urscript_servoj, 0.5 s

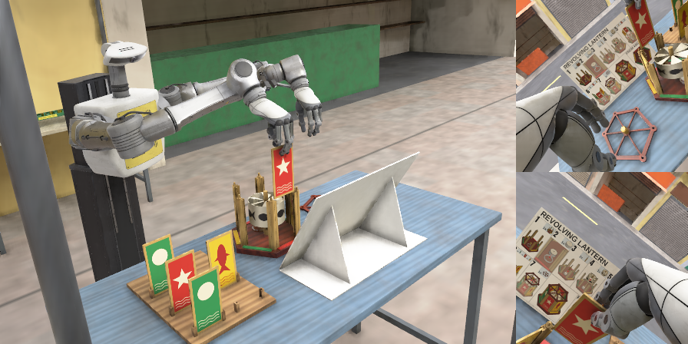R joints 90 47 -61 84 57 -91 70, 803 -196 310, 8 -1 -100, 95 -31 8, 0, tips 17 40 134, 25 57 135, 7 55 135, -11 41 66. L joints 87 62 -65 99 87 -64 24, 725 179 252, 0 0 -100, -82 57 0, 40, tips 14 -23 134, 26 -78 135, 7 -79 135, -11 -43 71. Torso joints 590. Base. Camera 1340 -1319 728, -45 82 -36, 89 46 -7
servoj([1.5647, 0.8229, -1.0616, 1.4666, 0.9924, -1.5857, 1.2198]) # right
rq_move(255) # right
set_thumb([0.017, 0.040, 0.134]) # right
set_index([0.025, 0.057, 0.135]) # right
set_middle([0.007, 0.055, 0.135]) # right
set_ring([-0.011, 0.041, 0.066]) # right
servoj([1.5111, 1.0830, -1.1322, 1.7326, 1.5102, -1.1202, 0.4272]) # left
rq_move(158) # left
set_thumb([0.014, -0.023, 0.134]) # left
set_index([0.026, -0.078, 0.135]) # left
set_middle([0.007, -0.079, 0.135]) # left
set_ring([-0.011, -0.043, 0.071]) # left
set_torso([0.590])
set_base([0.000, 0.000, 0.0000])

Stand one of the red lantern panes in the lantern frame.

servoj([1.5497, 0.8252, -1.0631, 1.4720, 0.9828, -1.5756, 1.2229]) # right
set_thumb([0.018, 0.054, 0.129]) # right
set_index([0.024, 0.051, 0.133]) # right
set_middle([0.006, 0.049, 0.132]) # right
rq_move(157) # left
set_thumb([0.014, -0.022, 0.134]) # left
set_index([0.026, -0.079, 0.135]) # left
